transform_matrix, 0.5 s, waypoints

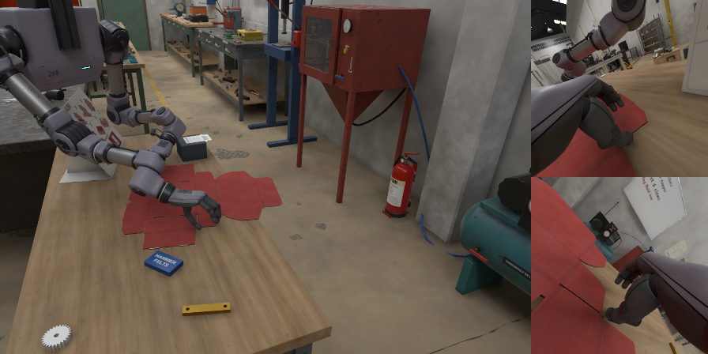R 706 -51 808, 47 7 -88, 68 61 41, 47, tips 15 16 124, 23 78 126, 5 79 125, -14 78 122, -35 79 109. L 291 97 808, -6 -47 -88, -41 82 -41, 49, tips 15 -15 124, 23 -78 125, 5 -79 125, -14 -79 122, -35 -79 109. Base. Camera 1347 -772 1447, -46 76 -45, 85 52 1
right matrix: -0.566 0.680 0.467 0.706 0.791 0.608 0.073 -0.051 -0.234 0.411 -0.881 0.808; gripper: 0.047; thumb: 0.015 0.016 0.124; index: 0.023 0.078 0.126; middle: 0.005 0.079 0.125; ring: -0.014 0.078 0.122; little: -0.035 0.079 0.109
left matrix: -0.909 -0.412 -0.058 0.291 -0.340 0.816 -0.467 0.097 0.240 -0.405 -0.882 0.808; gripper: 0.049; thumb: 0.015 -0.015 0.124; index: 0.023 -0.078 0.125; middle: 0.005 -0.079 0.125; ring: -0.014 -0.079 0.122; little: -0.035 -0.079 0.109
base: 0.000 0.000 0.000

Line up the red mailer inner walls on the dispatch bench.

right matrix: -0.566 0.680 0.467 0.684 0.791 0.608 0.074 -0.082 -0.233 0.411 -0.881 0.807; gripper: 0.049; thumb: 0.015 0.015 0.124; index: 0.023 0.079 0.126; ring: -0.013 0.078 0.122
left matrix: -0.939 -0.330 -0.099 0.309 -0.251 0.852 -0.459 0.128 0.236 -0.406 -0.883 0.807; index: 0.024 -0.079 0.125
